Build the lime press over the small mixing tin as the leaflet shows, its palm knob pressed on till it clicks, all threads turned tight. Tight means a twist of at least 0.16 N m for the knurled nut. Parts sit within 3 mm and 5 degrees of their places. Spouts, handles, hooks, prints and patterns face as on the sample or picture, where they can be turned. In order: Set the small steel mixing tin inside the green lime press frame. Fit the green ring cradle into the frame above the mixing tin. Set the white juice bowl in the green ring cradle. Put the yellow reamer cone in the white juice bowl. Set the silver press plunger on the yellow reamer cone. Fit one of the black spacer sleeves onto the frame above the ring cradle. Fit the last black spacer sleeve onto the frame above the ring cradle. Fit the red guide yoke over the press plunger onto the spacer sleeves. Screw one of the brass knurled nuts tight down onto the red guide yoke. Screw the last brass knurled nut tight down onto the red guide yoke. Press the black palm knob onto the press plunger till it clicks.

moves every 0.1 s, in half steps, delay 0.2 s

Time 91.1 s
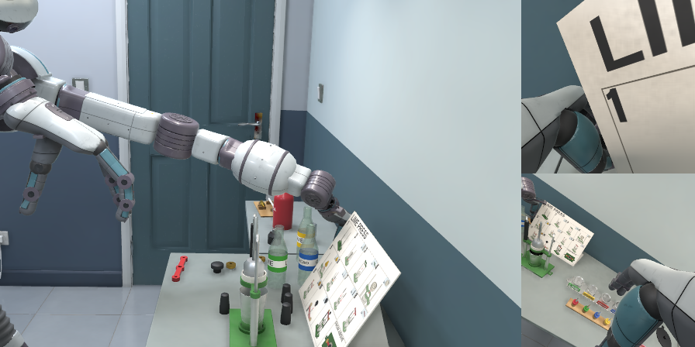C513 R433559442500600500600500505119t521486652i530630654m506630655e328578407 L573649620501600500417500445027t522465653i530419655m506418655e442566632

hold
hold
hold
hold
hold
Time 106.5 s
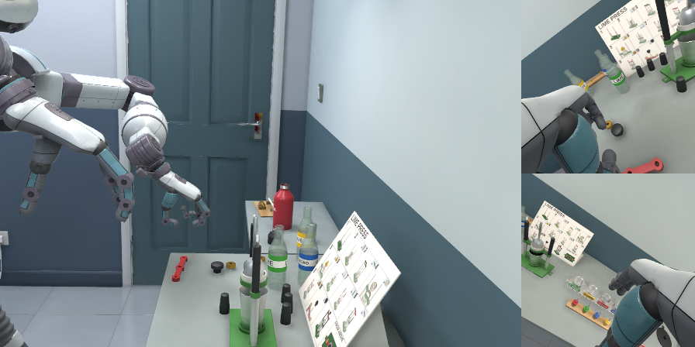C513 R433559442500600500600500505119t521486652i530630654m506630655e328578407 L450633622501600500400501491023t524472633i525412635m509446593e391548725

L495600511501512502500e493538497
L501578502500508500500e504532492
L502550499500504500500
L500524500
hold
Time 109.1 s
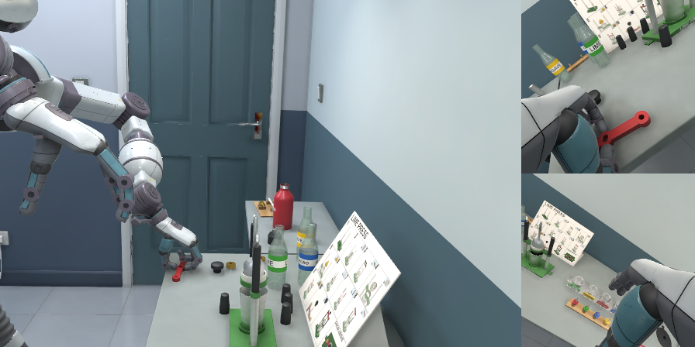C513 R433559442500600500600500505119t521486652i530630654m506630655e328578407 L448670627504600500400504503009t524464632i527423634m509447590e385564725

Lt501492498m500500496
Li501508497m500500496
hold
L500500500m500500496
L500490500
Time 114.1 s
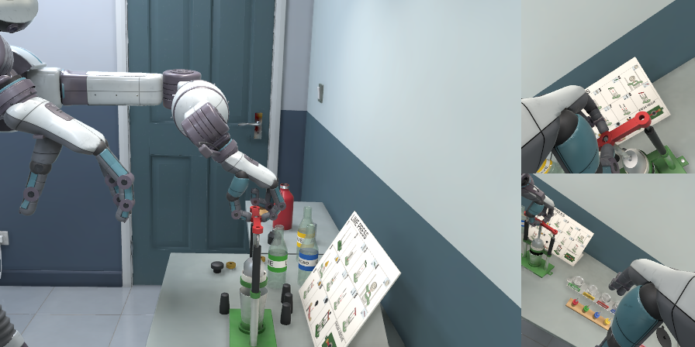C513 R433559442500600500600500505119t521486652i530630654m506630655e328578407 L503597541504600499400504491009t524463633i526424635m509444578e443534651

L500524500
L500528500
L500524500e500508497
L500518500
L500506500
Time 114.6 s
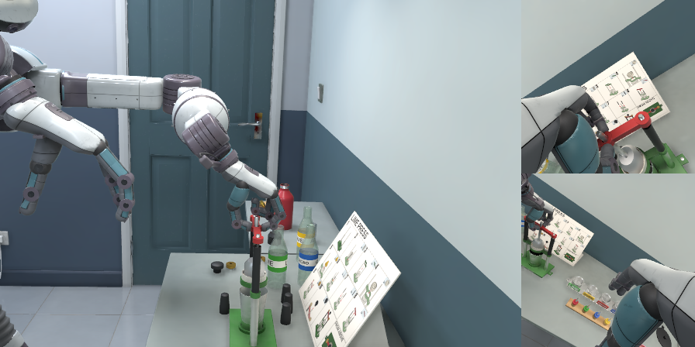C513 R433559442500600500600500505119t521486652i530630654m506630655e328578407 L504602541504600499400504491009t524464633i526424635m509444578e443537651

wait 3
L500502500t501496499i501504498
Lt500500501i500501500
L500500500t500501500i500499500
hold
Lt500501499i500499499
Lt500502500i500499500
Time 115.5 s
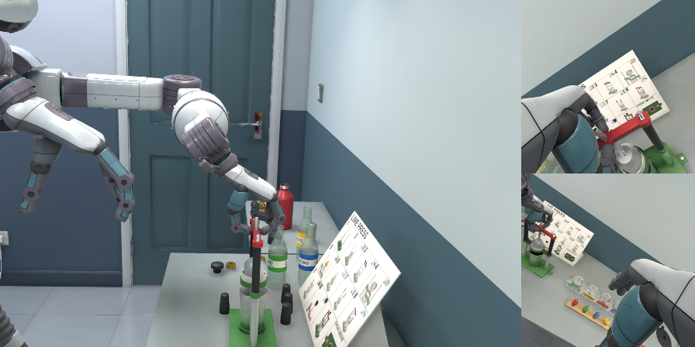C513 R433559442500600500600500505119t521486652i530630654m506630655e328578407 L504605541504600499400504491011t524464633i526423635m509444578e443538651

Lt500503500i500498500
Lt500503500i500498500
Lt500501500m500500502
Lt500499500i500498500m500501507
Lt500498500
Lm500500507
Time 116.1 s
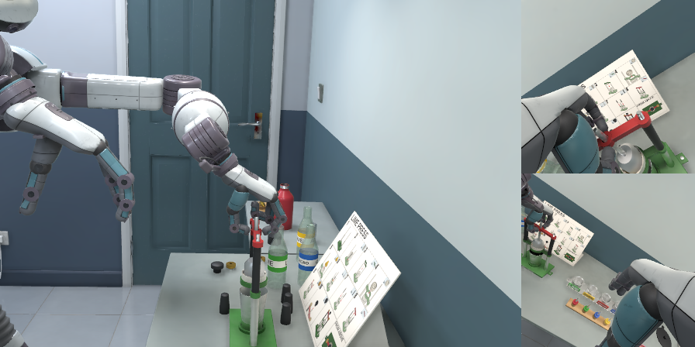C513 R433559442500600500600500505119t521486652i530630654m506630655e328578407 L504605541504600499400504491016t524468633i526420635m509444578e443538651

Lm500500507
L500494500t500503500i499495500m500500507
L500480500t500506500i499493500
L500458500
L500434500e500462500
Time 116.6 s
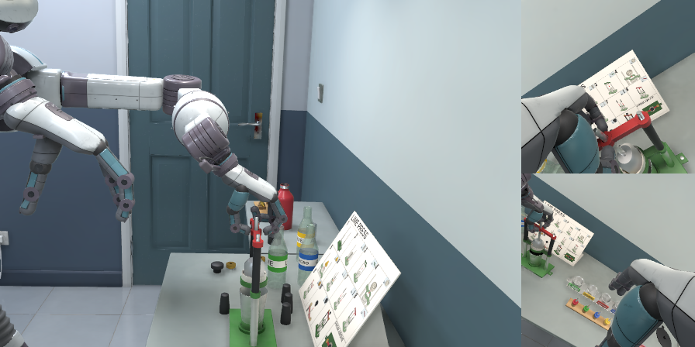C513 R433559442500600500600500505119t521486652i530630654m506630655e328578407 L504604541504600499400504491015t524467633i526418635m509445590e443538651

L500420500e500452500
L500414500e498450501
L498426501
L500444500
L500470500
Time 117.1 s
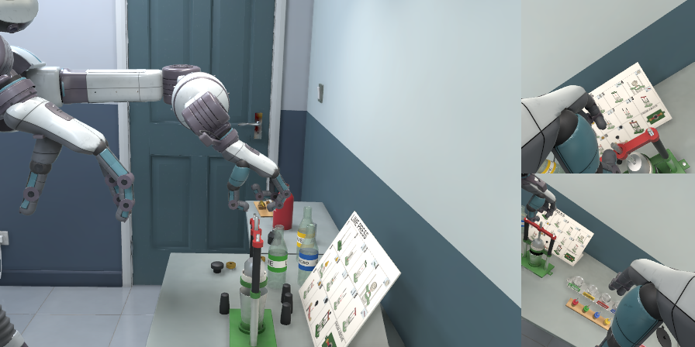C513 R433559442500600500600500505119t521486652i530630654m506630655e328578407 L504588541504600499400504491024t524472633i525412635m509445592e443529651

hold
hold
L500500500
hold
Lt500500502i500499503m500500502
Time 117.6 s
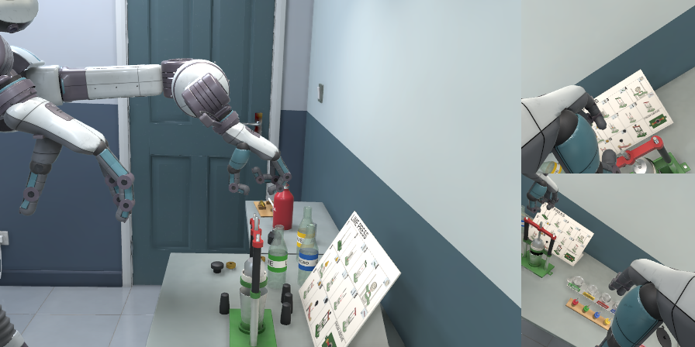C513 R433559442500600500600500505119t521486652i530630654m506630655e328578407 L504580541504600499400504491024t524472633i525411635m509445592e443525651

Lt500506510i499490512m499499514
Lt501521519i501475519m498483542
Lt501534518i503467515m497455556
Lt498534509i505473506m498429545
Lt497522500i504487500m499449522
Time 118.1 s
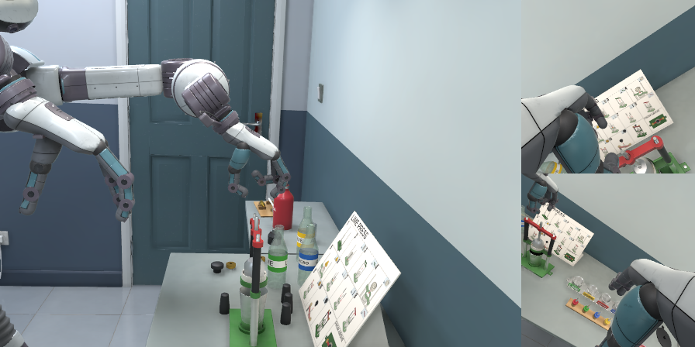C513 R433559442500600500600500505119t521486652i530630654m506630655e328578407 L504580541504600499400504491030t524475639i524405644m508446601e443525651

Lt497509498i503493499m500470503
Lt498504499m500486499
hold
hold
hold
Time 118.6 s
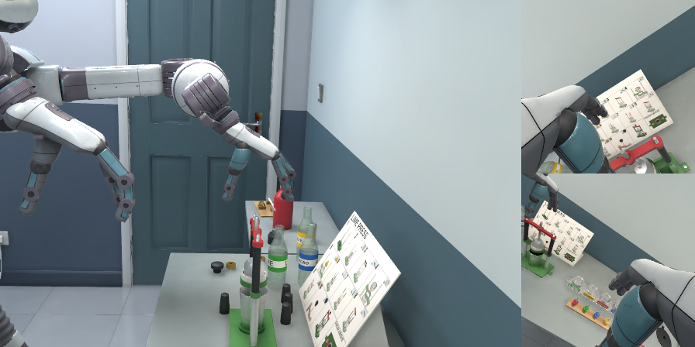C513 R433559442500600500600500505119t521486652i530630654m506630655e328578407 L504580541504600499400504491119t522513652i530370654m506376655e443525651

hold
L500490507501496502500t500496501i500507501m500504500
L502484520501492502500t500493501i500510501m500508500
L503494549500488500500t500490501i500512500m500511500e492492533
L503516579500488500500t500490501i500510500m500511500e485504558
L504532598498488501500t500489500i500510500m500511500e479514574
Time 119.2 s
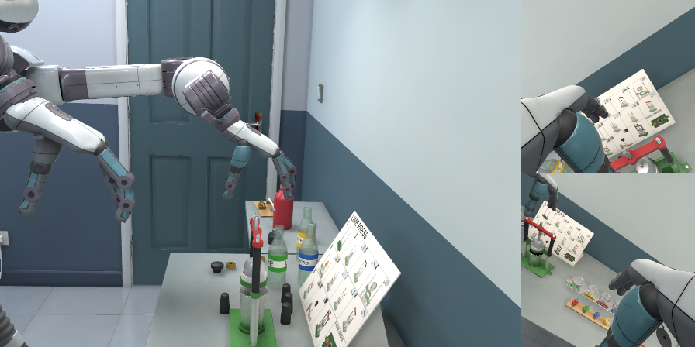C513 R433559442500600500600500505119t521486652i530630654m506630655e328578407 L504578543504600500401504489115t521511653i530377655m506373654e442524652

L505542603500490503500t500489500i500510500m500511500e476522576
L505552600501490502500t500489500i500511500m500511500e473528576
L506552597501492502500t500489500i500511500m500511500e471528573
L504552595500490500500t500489500i500511500m500511500e470524571
L503558596501490502500t500489500i500511500m500511500e469528567
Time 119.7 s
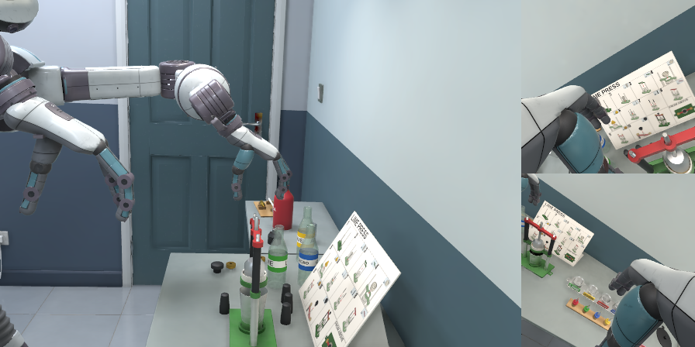C513 R433559442500600500600500505119t521486652i530630654m506630655e328578407 L504585564503600500402503480085t521496653i530392654m506389654e437528670

L504554595501490502500t500490500i500505500m500511500e467526563
L506550597500490500500t500492500i500505500m500505500e464522563
L504556598500488500500t500498500m500504500e463526561
L504558598501488502500t500498500e462526560
L507552596500490500500e461522555
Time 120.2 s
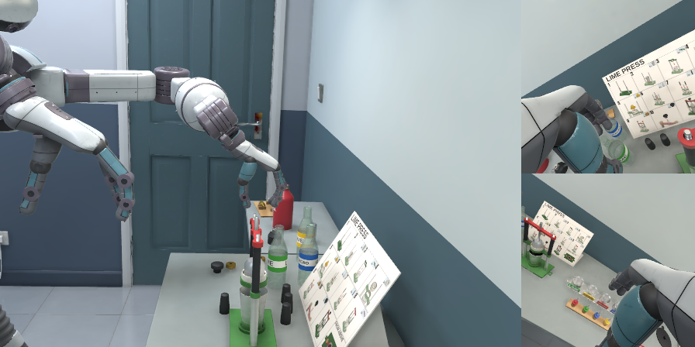C513 R433559442500600500600500505119t521486652i530630654m506630655e328578407 L506599588503600500404502471054t521480653i530406654m506406654e428535687

L506556597501490502500t500493499i500504499m500503499e460522554
L504554598500490500500t500498500i499500500m500500501e459524549
L506552597500490500500i500499500m500499500e458520548
L503558594500490500500e460522544
L504564591500490500500t500501500e462524537
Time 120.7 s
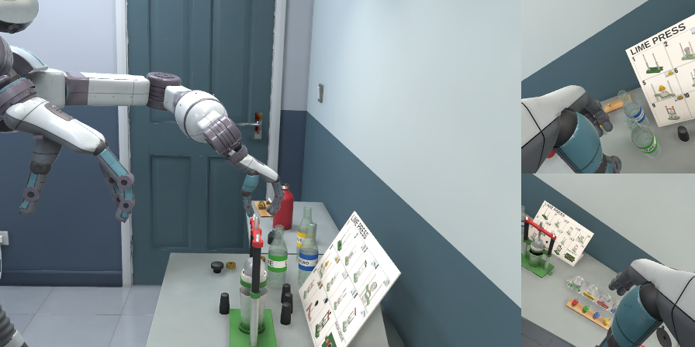C513 R433559442500600500600500505119t521486652i530630654m506630655e328578407 L507614616502600500408502462044t521474653i530410654m506410654e418541701

L504568588500490500500e466528532
L507572581500490500500e471528525
L502590565500488503500e484538512
L502594548500486500500e493542497
L502598523500486500500e504546485
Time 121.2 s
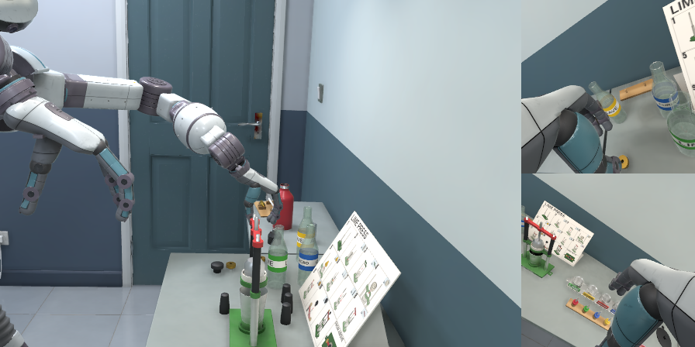C513 R433559442500600500600500505119t521486652i530630654m506630655e328578407 L508631639501600500411501454047t521475653i530408654m506408654e409547711

L500594507500490500500e511546477
L499576498500494500500e510538480
L499546498502496499500e508524487
L499520498
hold
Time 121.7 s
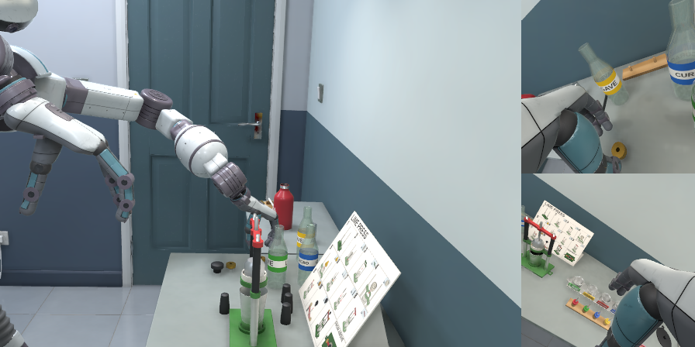C513 R433559442499600500600501505119t521486652i530630654m506630655e328578407 L509655646500600500416500445047t521476653i530408654m506408654e409558708

hold
L500500500
hold
L501508502
L503516500
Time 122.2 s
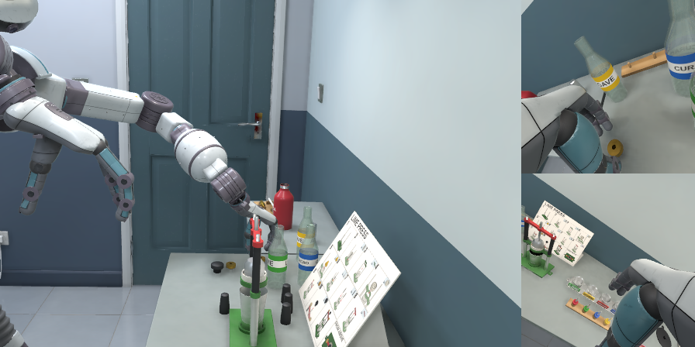C513 R433559442500600500600500505119t521486652i530630654m506630655e328578407 L509657645500600500417500444047t521476653i530408654m506408654e410559707

L502524499
L502526499t500498500i500501500m500501500
L502524499t500496500i500504500m500504500
L502518499t500497500i500501500m500501500
Lt500499500
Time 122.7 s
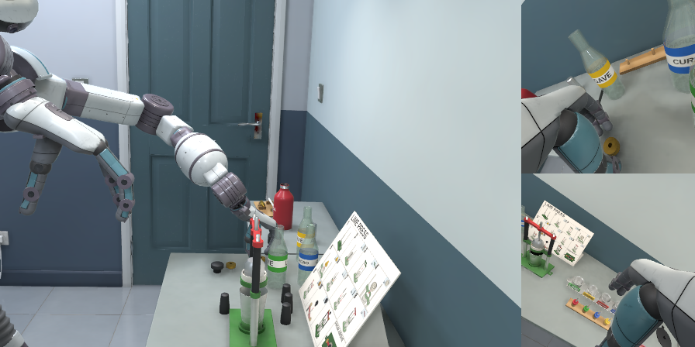C513 R433559442500600500600500505119t521486652i530630654m506630655e328578407 L509661646500600500417500444047t521475653i530408654m506408654e410562706

L498504501t500498500i500502500m500502500
L498502501t500494500i500506500m500507500
Lt500491500i500510500m500510500
Lt500489500i500511500m500511500
Lt500498500i500501500m500501500
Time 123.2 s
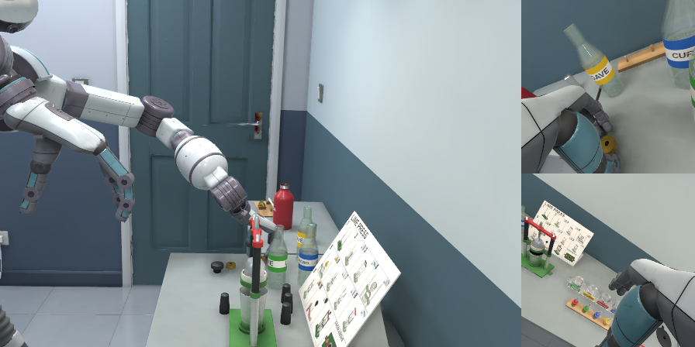C513 R433559442500600500600500505119t521486652i530630654m506630655e328578407 L509664646500600500417500444039t521471653i530412654m506412654e410563705

Lt501493498i500503499m500501499
Lt501488497i500506498m500501499
Lt501488497i500508498m500504499
Li500508498
Lt501490497i499509498m500504499
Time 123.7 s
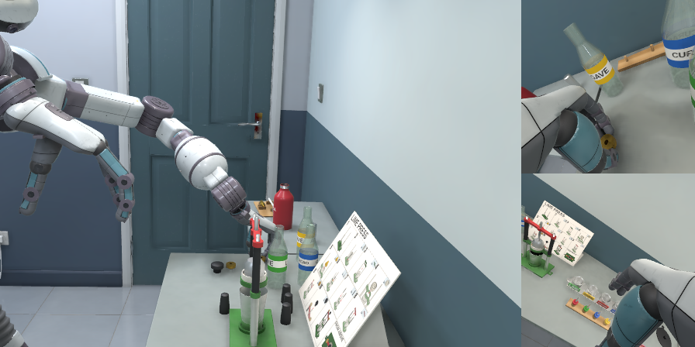C513 R433559442500600500600500505119t521486652i530630654m506630655e328578407 L509664646500600500417500444023t522462652i530419654m506420654e410563705

hold
Lt501489497i499509498
hold
hold
L500486500
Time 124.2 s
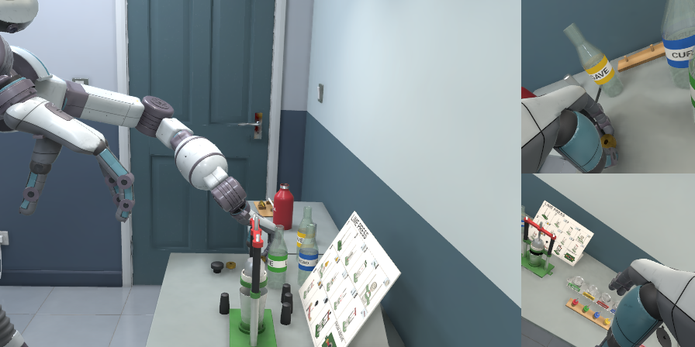C513 R433559442500600500600500505119t521486652i530630654m506630655e328578407 L509664646500600500417500445021t522461652i530420654m505421654e410563705

L500466500500498500500e500480507
L502434499499486498500e505466506
L502410499500474500500e510462500
L500404493500464500500e516466491
L499410486501462502500e525472480
L498420467501460502500e535478467
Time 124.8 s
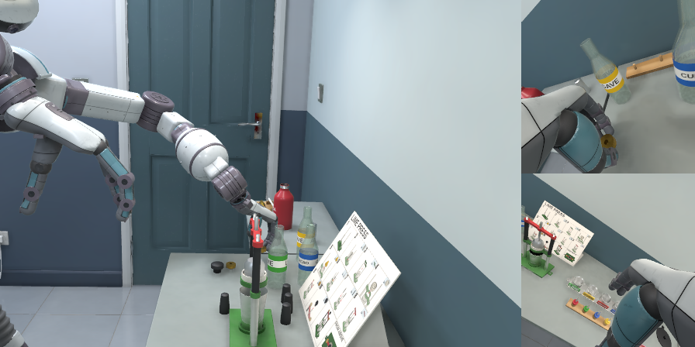C513 R433559442500600500600500505119t521486652i530630654m506630655e328578407 L509652646501600500422501437021t522461652i530420654m505421654e411558706

L500418448501460502500e543480454
L496422429501462502500e551482441
L495422415501464502500e556482430
L494430406501464502500e559488421
L493434401501464502500e560472412
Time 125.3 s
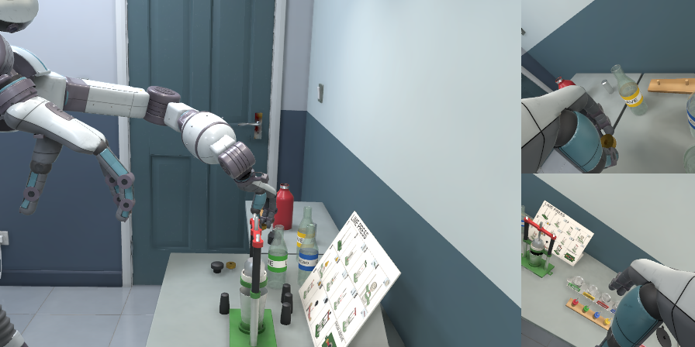C513 R433559442500600500600500505119t521486652i530630654m506630655e328578407 L508631636501600500448500415021t522461652i530420654m505421654e419552698

L494438399500464503500e563442403
L495436397501462502500e562414394
L494438399501462502500e555406389
L494438399501462502500e546404386
L495436400501460502500e536404383
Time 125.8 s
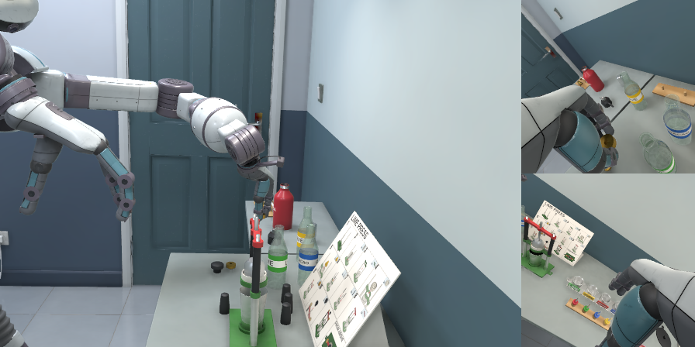C513 R433559442499600500600501505119t521486652i530630654m506630655e328578407 L507615612501600499477500403021t522461652i530420654m505421654e434541676

L493436401501460502500e527404377
L492436400500462503500t500489497e518406374
L494436399498464501500e508410374
L494438399500466500500e498416371
L495440400500470500500e495442380
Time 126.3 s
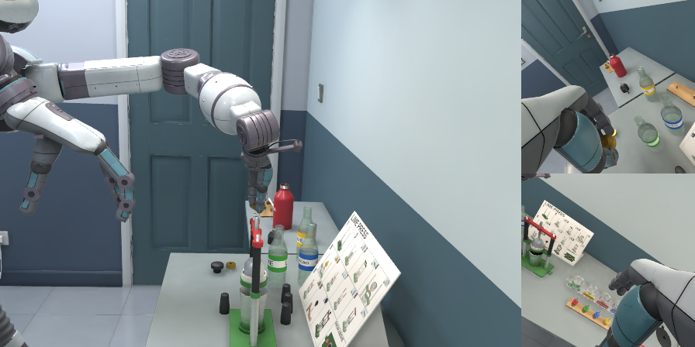C513 R433559442499600500600501505119t521486652i530630654m506630655e328578407 L505599586500600500511500401021t522461652i530420654m505421654e443517647

L496446405500468500500e500492401
L495464417498466501500e507530424
L496492444500466503500e495502427
L498512470501468502500e478452418
L499522488500476500500e478448432
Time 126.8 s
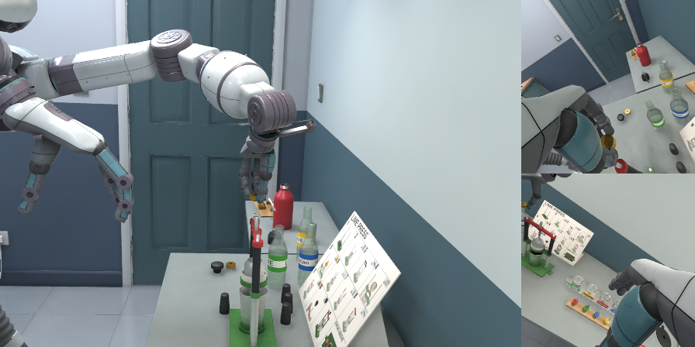C513 R433560442499600500600501505119t521486652i530630654m506630655e328578407 L503586562500600500540500408021t521461652i530420654m505421654e443509619

L499526496499486498500e488476459
L501524502e495496486
hold
hold
hold
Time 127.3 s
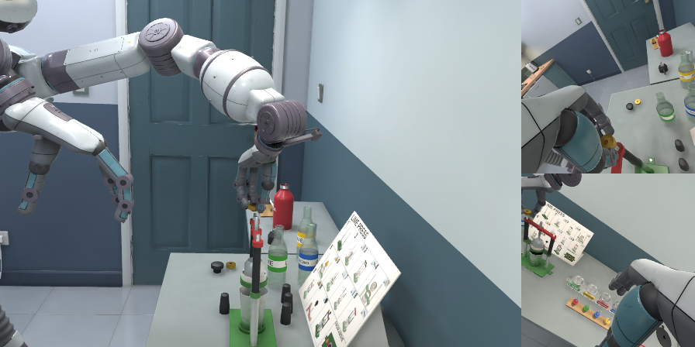C513 R433559441500600500600500505119t521486652i530630654m506630655e328578407 L503591557500600500556500417021t521461652i530420654m505421654e440502605

hold
hold
L497500500
L497500500
L499498498
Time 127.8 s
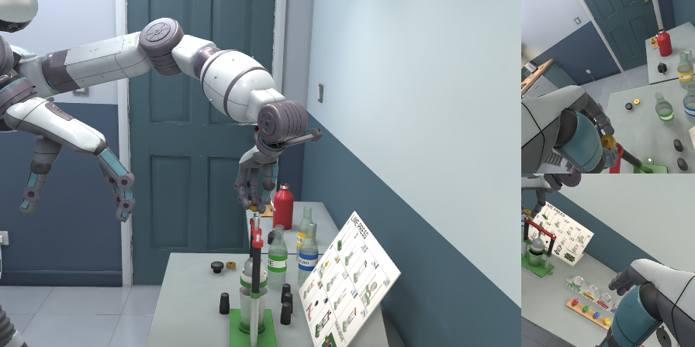C513 R433559442500600500600500505119t521486652i530630654m506630655e328578407 L503591558500600499555499417021t521461652i530420654m505421654e440502605

hold
hold
hold
L500504500
L501506502
L501510502
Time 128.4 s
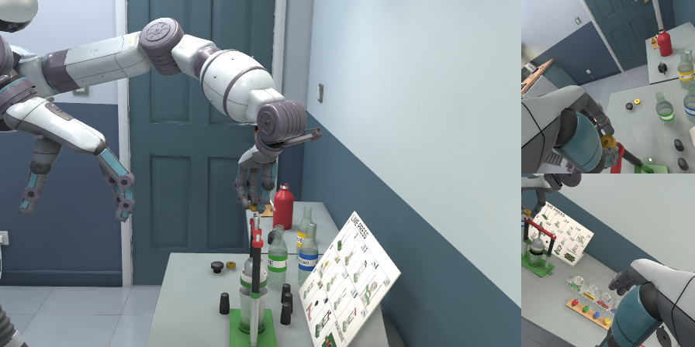C513 R433559442500600500600500505119t521486652i530630654m506630655e328578407 L503591557500600500555499417021t521461652i530420654m505421654e439502605

L500510500
L500512500
L500512500
L500514500e501504494
L500512500e500500490
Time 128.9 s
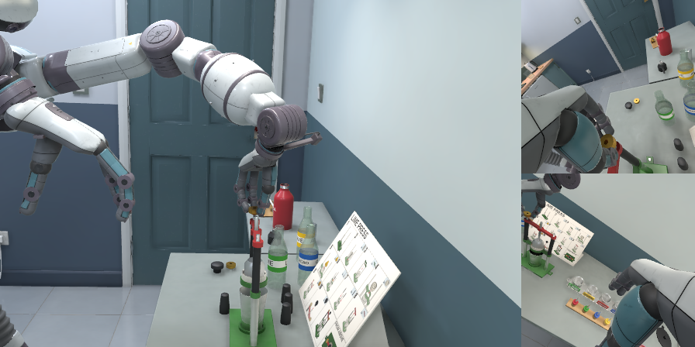C513 R433559442500600500600500505119t521486652i530630654m506630655e328578407 L503593558500600500555499417021t521461652i530420654m505421654e440503605

L499508498e499500496
hold
hold
hold
L498502501500518500500e504504516
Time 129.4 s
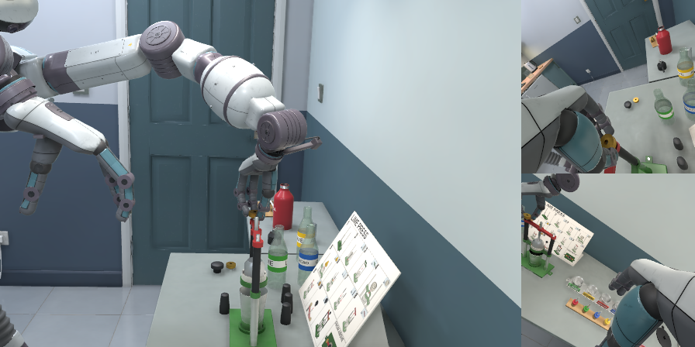C513 R433559442500600500600500505119t521486652i530630654m506630655e328578407 L503595558500600500555499417021t521461652i530420654m505422653e440504604

L498500501500538500500e508508536
L498502501500564500500e512514558
L498502501500584500500e513520577
L500500500499600498500e508504583
L499500498499610498500e500486586
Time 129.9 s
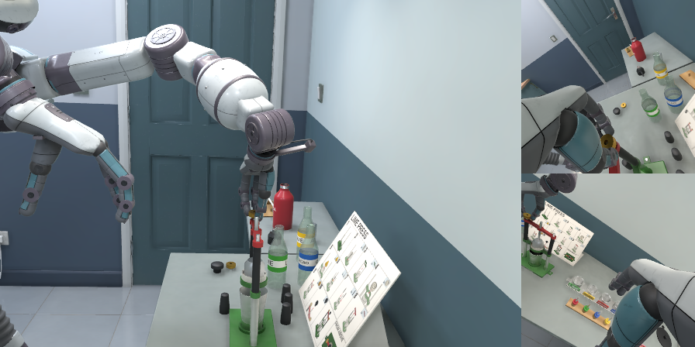C513 R433560442500600500600500505119t521486652i530630654m506630655e328578407 L503595557500600500526500403020t521462652i530420654m505422653e441505610

L499500498499614498500
L499500498499614498500
L499500498499612498500e484468600
L499500498497612500500e480472606
L497500500497614500500
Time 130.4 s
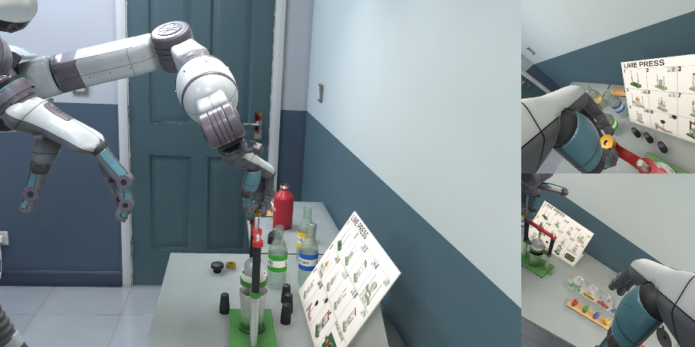C513 R433559442500600500600500505119t521486652i530630654m506630655e328578407 L503595557500600501436501423020t521462652i530421654m505422653e441502631

L498500501497614500500e475498616
L498500501497610500500
L498500501497606500500e474514600
L498500501497592500500
L500500500497576500500e484514553
